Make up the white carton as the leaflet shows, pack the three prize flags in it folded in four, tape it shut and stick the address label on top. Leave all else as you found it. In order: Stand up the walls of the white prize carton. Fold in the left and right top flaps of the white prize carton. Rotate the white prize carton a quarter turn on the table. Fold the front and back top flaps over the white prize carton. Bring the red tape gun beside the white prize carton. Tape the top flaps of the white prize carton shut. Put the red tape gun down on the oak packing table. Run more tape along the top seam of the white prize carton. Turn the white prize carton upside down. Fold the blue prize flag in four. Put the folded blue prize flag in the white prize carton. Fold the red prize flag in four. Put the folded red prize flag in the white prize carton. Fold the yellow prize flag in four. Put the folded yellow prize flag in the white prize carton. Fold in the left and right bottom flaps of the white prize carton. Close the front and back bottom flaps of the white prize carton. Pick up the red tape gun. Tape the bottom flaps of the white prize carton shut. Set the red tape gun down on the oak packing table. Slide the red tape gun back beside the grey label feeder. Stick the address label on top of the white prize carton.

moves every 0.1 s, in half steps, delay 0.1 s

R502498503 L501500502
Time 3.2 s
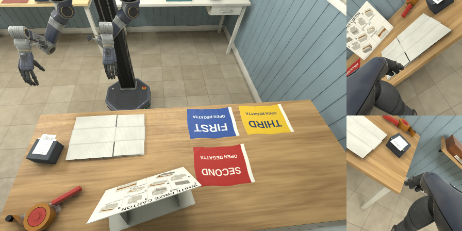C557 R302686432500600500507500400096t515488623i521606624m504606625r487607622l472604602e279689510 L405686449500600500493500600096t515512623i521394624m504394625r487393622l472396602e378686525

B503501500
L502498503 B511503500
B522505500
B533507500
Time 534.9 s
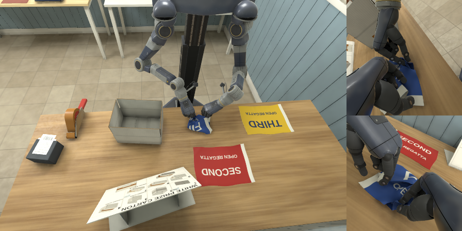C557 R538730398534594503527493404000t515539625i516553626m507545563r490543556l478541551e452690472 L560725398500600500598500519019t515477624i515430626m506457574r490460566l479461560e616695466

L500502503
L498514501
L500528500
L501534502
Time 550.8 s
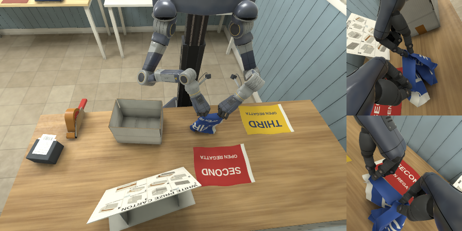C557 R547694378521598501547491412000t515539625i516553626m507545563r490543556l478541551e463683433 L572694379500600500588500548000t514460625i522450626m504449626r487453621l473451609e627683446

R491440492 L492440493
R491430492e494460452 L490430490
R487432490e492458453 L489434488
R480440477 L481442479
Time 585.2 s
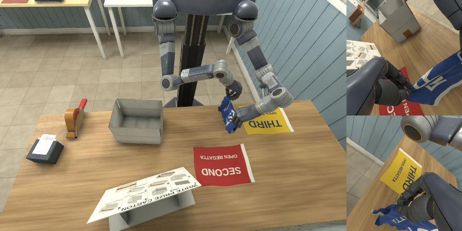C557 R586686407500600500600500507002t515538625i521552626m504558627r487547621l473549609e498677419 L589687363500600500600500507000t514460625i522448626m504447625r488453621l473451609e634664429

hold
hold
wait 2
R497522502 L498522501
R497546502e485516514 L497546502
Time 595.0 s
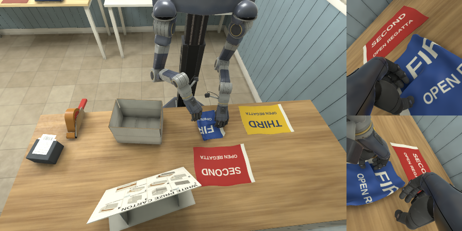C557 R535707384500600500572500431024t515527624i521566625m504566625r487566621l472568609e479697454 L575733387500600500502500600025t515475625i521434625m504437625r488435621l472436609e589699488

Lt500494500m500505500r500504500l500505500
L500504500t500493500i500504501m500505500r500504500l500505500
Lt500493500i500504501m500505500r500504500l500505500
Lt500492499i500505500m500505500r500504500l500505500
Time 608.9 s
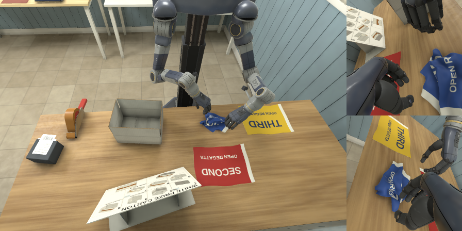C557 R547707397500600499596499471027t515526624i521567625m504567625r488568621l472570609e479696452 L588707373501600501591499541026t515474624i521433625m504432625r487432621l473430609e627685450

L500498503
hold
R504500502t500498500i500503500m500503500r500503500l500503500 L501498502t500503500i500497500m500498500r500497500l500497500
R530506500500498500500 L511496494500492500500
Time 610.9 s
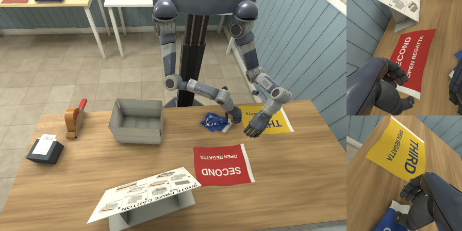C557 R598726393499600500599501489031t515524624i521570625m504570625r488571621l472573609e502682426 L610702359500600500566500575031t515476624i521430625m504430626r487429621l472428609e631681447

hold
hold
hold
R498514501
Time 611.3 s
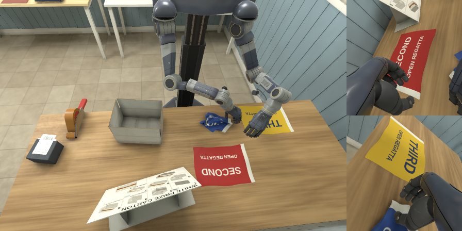C557 R598726393500600500599500489031t515524624i521570625m504570625r488571621l472573609e502682426 L609702359500600500566500575031t515476624i521430625m504430626r487429621l472428609e631681447

R498526501
R497530502e499500498
R497528502
R498516501
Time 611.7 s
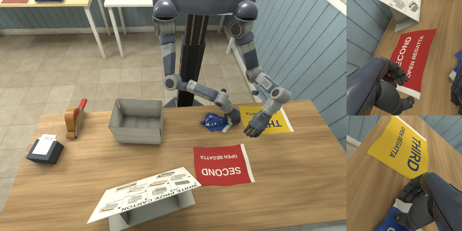C557 R598732393499600500599501489031t515524624i521570625m504570625r488571621l472573609e502683426 L609702359500600500566500575031t515476624i521430625m504430626r487429621l472428609e631681447

hold
R497502502
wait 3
L498498501
Rt500500501
Rt500501501i500498500m500499500r500499500l500498500
Rt500505500i500495500m500495500r500496500l500495500
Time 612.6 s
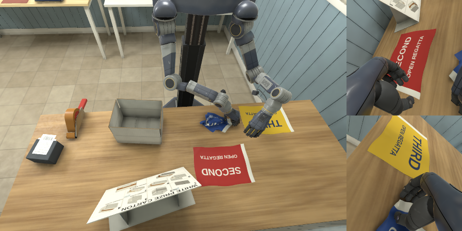C557 R598733393499600500599501489031t515524624i521570625m504570625r488571621l472573609e502683426 L609702359500600500566500575031t515476624i521430625m504430626r487429621l472428609e631681447

Rt500506500
Rt500506499i500495500m500495500r500496500l500495500
R498502501t500506500i500495500m500495500r500496500l500495500
Rt500505500i500495500m500495500r500496500l500495500
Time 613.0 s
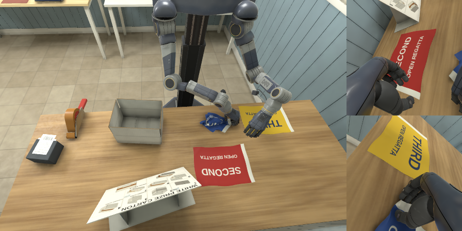C557 R598733393499600500599501489021t515528624i521564625m504564625r488566621l472567609e502683426 L609702359500600500566500575031t515476624i521430625m504430626r487429621l472428609e631681447

Rt500505500i500495500m500495500r500496500l500495500
Rt500506500i500495500m500495500r500496500l500495500
Rt500506500i500494500m500495500r500496500l500495500
Rt500506500i500494500m500495500r500496500l500494500
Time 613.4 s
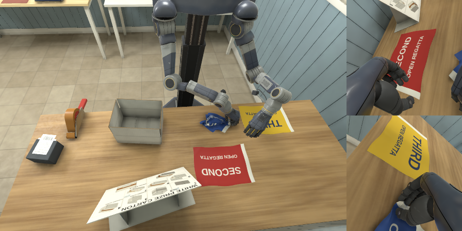C557 R598733392499600500599501489010t515533625i521558626m504558625r488561621l472560609e502683426 L609702359500600500566500575031t515476624i521430625m504430626r487429621l472428609e631681447

Rt500507499i500494499m500495500r500496500l501494500
R498502501t500504499i500492499m500495500r500496500l501494500
Ri500493499m500495500r500495500l500494500
R497500502i500494498m500494500r500495500
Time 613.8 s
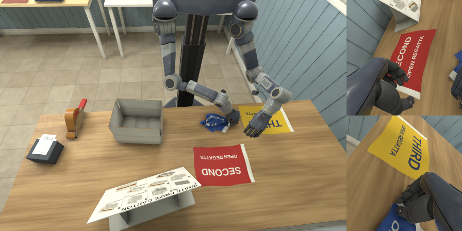C557 R598733392499600500599501489002t514535625i521552626m504553626r488556621l472552609e502683426 L609702359500600500566500575031t515476624i521430625m504430626r487429621l472428609e631681447

Rt501505499i499497499m500499499r500493500
R497502502t501512497i499495498m501498498r500493500
Rt502517495i499492497m501497498
Rt502519493i499490496m501495497
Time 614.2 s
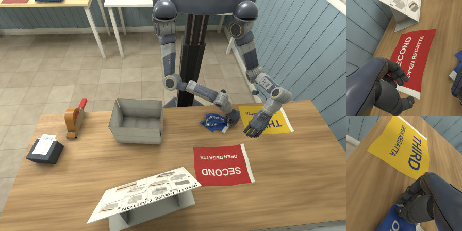C557 R598733392500600500599500489001t514536625i521551626m504552626r488547622l472549609e502683426 L609702359500600500566500575031t515476624i521430625m504430626r487429621l472428609e631681447

R498504501
Rt502518494m500494497
hold
R497502502
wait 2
R498486507
R497470512502498499500
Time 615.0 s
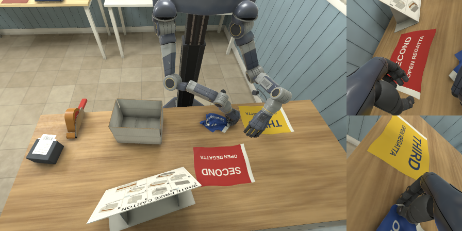C557 R598733393500600500599500489000t514536625i521551626m503553626r488547622l472549609e502683426 L609702359500600500566500575031t515476624i521430625m504430626r487429621l472428609e631681447

R495464519
R494468525
R493480533
R491488537
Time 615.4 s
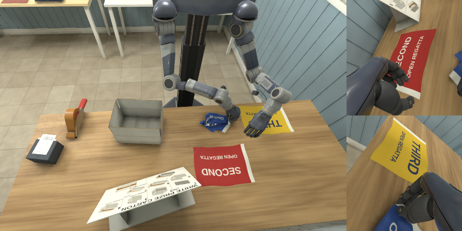C557 R597726396500600501599500490000t514537625i521551626m503553626r488547622l472549609e500684427 L609702359500600500566500575031t515476624i521430625m504430626r487429621l472428609e631681447

R490494540
R490494540
R490494540
R491494537
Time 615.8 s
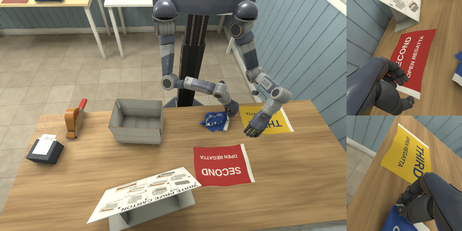C557 R595725405500600500599500490000t514537625i521551626m503553626r488547622l472549609e498687431 L609702359500600500566500575031t515476624i521430625m504430626r487429621l472428609e631681447

R493496523
hold
hold
hold
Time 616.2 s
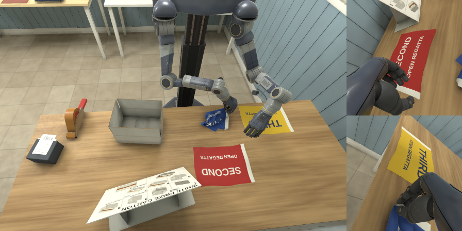C557 R594724410500600501599500490000t514537625i521551626m503553626r488547622l472549609e496689433 L609702359500600500566500575031t515476624i521430625m504430626r487429621l472428609e631681447

L487506510500514500500t500502500i500498500m500498500r500499500l500498500
L475514519500528500500
L470518523500532500500
L471518522500532500500
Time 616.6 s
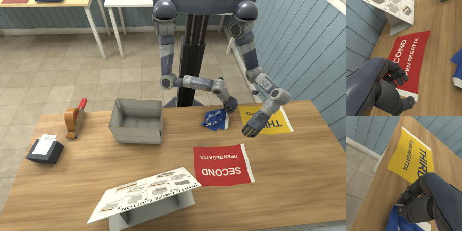C557 R594724409500600501599500490000t514537625i521551626m503553626r488547622l472549609e496689433 L607704361500600501573499568034t515477624i521429625m504429626r487429621l472426609e631682447

L473518521500532500500e503496498
L473518521500532500500
L476516521500530500500
L471518522500530500500
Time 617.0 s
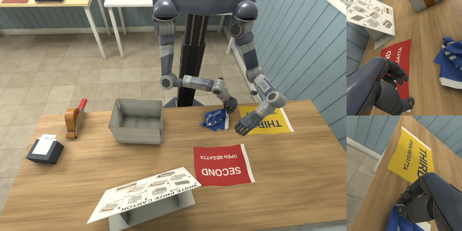C557 R594724409500600501599500490000t514537625i521551626m503553626r488547622l472549609e496688433 L601708365500600500588499548035t515478624i521428625m504429626r487428621l472426609e631681447

L471518522500532500500
L473516521500532500500
L473516521500532500500
L471520522500530500500
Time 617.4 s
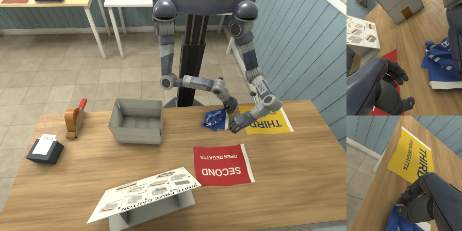C557 R594724409500600501599500490000t514537625i521551626m503553626r488547622l472549609e496688433 L595712370501600500597499525035t515478624i521428625m504429626r487428621l472426609e629682445

L472530526500522500500
L473542531500514500500
L474550535500508500500
L475552534
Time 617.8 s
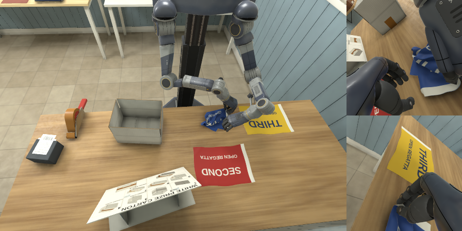C557 R594724409500600501599500490000t514537625i521551626m503553626r488547622l472549609e496688433 L590720375500600500600500507035t515478624i521428625m504429626r487428621l472426609e627684447

L484532522
hold
hold
hold
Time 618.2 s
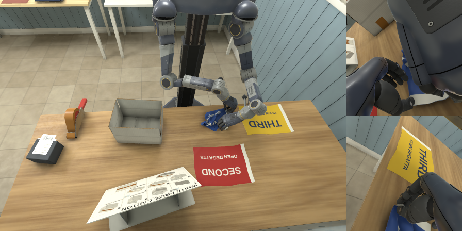C557 R594724409500600501599500490000t514537625i521551626m503553626r488547622l472549609e496688433 L586727379500600500600500506035t515478624i521428625m504429626r487428621l472426609e624687451

hold
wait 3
L500510503t500498500m500501500r500502500l500502500
L501524504t501493499i500502500m500502499
L502530503t500498500i499500500m500501500
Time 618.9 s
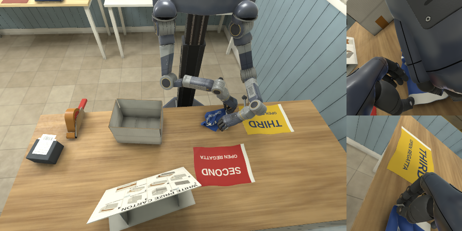C557 R594724409500600501599500490000t514537625i521551626m503553626r488547622l472549609e496688433 L587729380500600500600500506033t515477624i521428625m504429625r487429621l472427609e624688452

L501526502t501494499i500503499m500502499
L500514503t500501500i500500501m499500500r500503500l500504500
Lt500495499i500502500m500501500r500504500
L500502503t500491498i500505499m500502499l500504500
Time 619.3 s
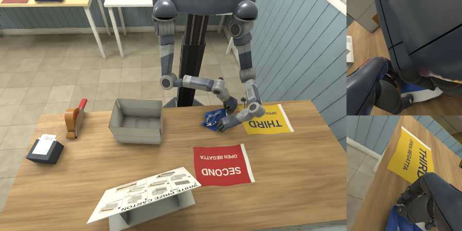C557 R594724409500600501599500490000t514537625i521551626m503553626r488547622l472549609e496688433 L587733380500600500600500506027t515473623i521430625m504430625r487432621l472430610e623688453

Lm500503499r500502500
Lt500497500i500503500m500502500r500502500l500502500
Lt500502501i500500501
Lt500504502i500499501r500502500l500502500
Lr500502500l500502500
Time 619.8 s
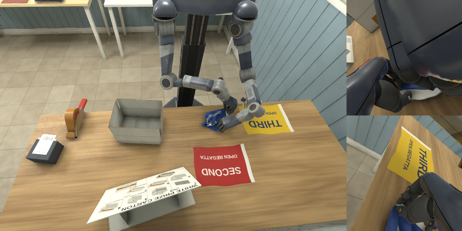C557 R594724409500600501599500490000t514537625i521551626m503553626r488547622l472549609e496688433 L587733380500600500600500506018t515466623i521434625m504433625r487436621l472433610e623688453

L498500501m500501500r500502500l500502500
Lt500496499i500502500m500503500r500502500l500502500
Lt501490497i500505499m500504499
Lt501489497i500506499m500504500
Li500505499m500503500r500501500l500501500
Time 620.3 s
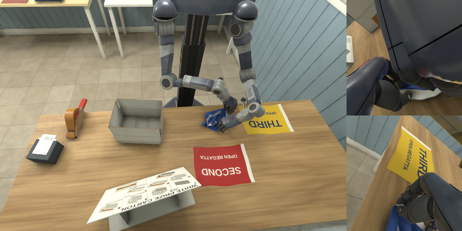C557 R594724409500600501599500490000t514537625i521551626m503553626r488547622l472549609e496688433 L587733380500600500600500506010t516462622i521437624m504436624r487438621l472436610e623688453

Lt500496499i500504499m500502500r500502500l500502500
Lt500497499m500502499r500503500l500503500
Li500502500m500502500
Li500502500
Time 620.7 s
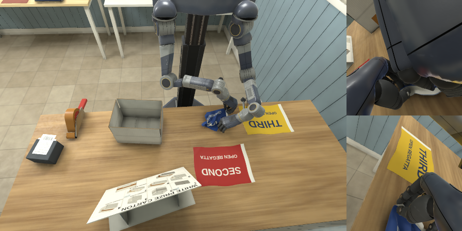C557 R594724409500600501599500490000t514537625i521551626m503553626r488547622l472549609e496688433 L587733380500600500600500506001t516457621i521441623m504440624r487441621l472439610e623688453

R497498502 L498494501t500498500r500501500l501501500
R496492501500496500500 L500480497t500497500i500503500m500502500r500501500l501501500
R493486500500492500500 L500464493r500502500l500502500
R492482499500490500500 L499458488t500496499i500504499m500502500
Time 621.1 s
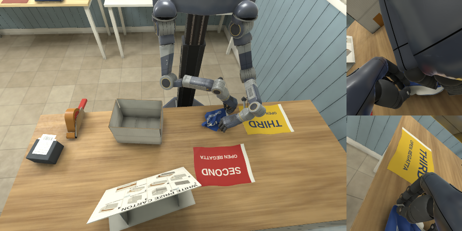C557 R594723409500600501600500492000t514537625i521551626m503553626r488547622l472549609e496688433 L587730379500600500600500506000t516456621i521442624m504441624r487442621l473440610e623688452

R490482500500490500500 L498460484t500495499i500505499m500502500r500502500l500503500
R493482500500492500500 L499466478501498502500t500495498r500502500
R493484500500492500500 L502470473t500495498m500502499
R492484499500490500500 L504470472t500494498i499506498m500502500r500502500l500501500
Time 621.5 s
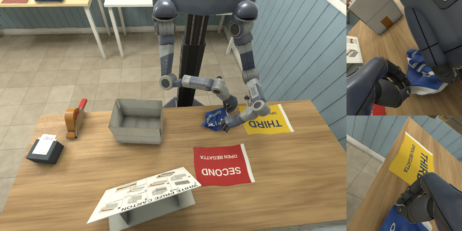C557 R592719409500600501600500499000t514537625i521551626m503553626r488547622l472549609e496687431 L588722374500600501600500507000t516456622i521442625m504443624r487445621l472443610e625685447

R490484500500490500500 L504470472m500502500
R491482502500492500500 L501470472l500501500
R493484500500492500500 L501474474r500501500l500501500
L501484484t501494498i500507498
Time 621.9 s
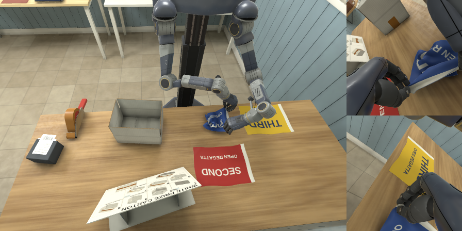C557 R591716408500600500600500506000t514537625i521551626m503553626r488547622l472549609e495686429 L588716368500600501600500507000t516455622i521442625m504445624r487446621l472444610e626680440

R498498504 L499494496497500500500m500502500l500501500
hold
Lt500493497m500502499r500501500l500501500
L500498500
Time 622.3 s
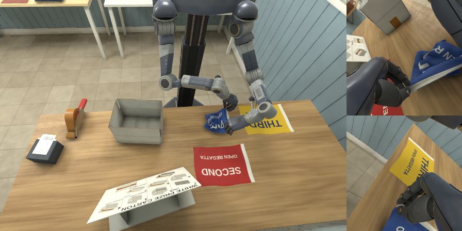C557 R591715408500600500600500507000t514537625i521551626m503553626r488547622l472549609e495686429 L589715367500600500600500507000t517456622i521442625m504446625r487447621l472445610e627679438

R498498504 L500496500t500492497
R494476502 L497476500
R487452500 L494452502
R487440500 L492440503
R487436500e499480473 L492438503
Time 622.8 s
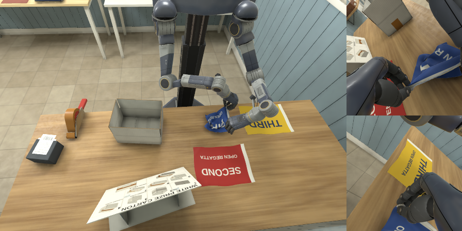C557 R589710407500600500600500507000t514537625i521551626m503553626r488547622l472549609e495684427 L588710367500600500600500507000t517455622i521442625m504446624r487448621l472446610e627678437

R492436499 L494438502e513474480
R494438499 L496438501
R496438501 L498440501
R494436502 L497440502
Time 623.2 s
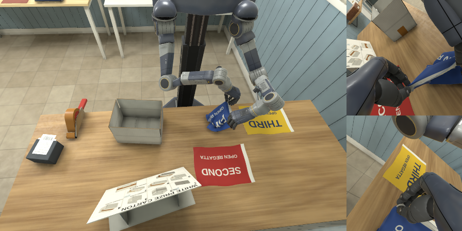C557 R588696407500600500600500507000t514537625i521551626m503553626r488547622l472549609e496680422 L587696367500600500600500507000t516455622i521442625m504446624r487448621l472446610e629673434

R494436502 L496438501
R496436501 L496440501
R496438501 L496440501
R496438501 L497440502
